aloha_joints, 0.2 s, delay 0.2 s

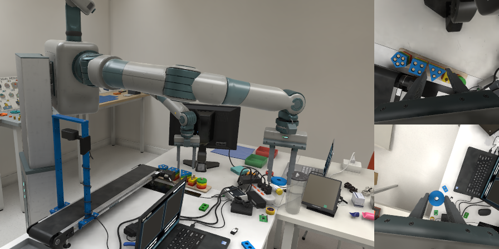R joints 99 78 -109 60 -84 82 -59, 498 -800 307, 0 0 -100, -64 77 0, 50. L joints 76 -9 -112 69 -98 67 -40, 561 -159 93, 2 0 -100, 85 -53 2, 65. Torso joints 830. Base. Camera -286 -1400 732, 54 80 -26, 84 -55 5
[1.318, -0.149, -1.948, 1.196, -1.718, 1.161, -0.701, 0.51, 1.721, 1.363, -1.896, 1.038, -1.460, 1.427, -1.026, 0.39, 0.830, 0.000, 0.000, 0.000]

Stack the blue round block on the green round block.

[1.394, 0.017, -1.980, 1.563, -1.774, 1.159, -0.501, 0.51, 1.678, 1.379, -1.904, 1.364, -1.505, 1.345, -0.592, 0.31, 0.830, 0.000, 0.000, 0.000]
